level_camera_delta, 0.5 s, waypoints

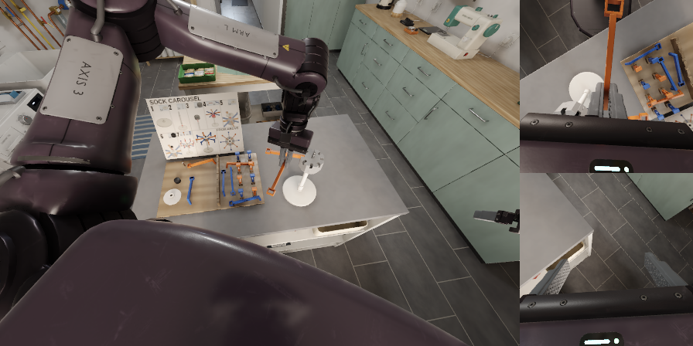R 570 386 108, 40 83 39, 86 -20 -47, 110. L 76 439 318, -6 98 -19, -90 3 43, 7. Base. Head 22 57. Camera 1610, 0 84 54, 100 0 0

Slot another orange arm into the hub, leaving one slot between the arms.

R501500500 L599496507497479505493 B500500500 E501500
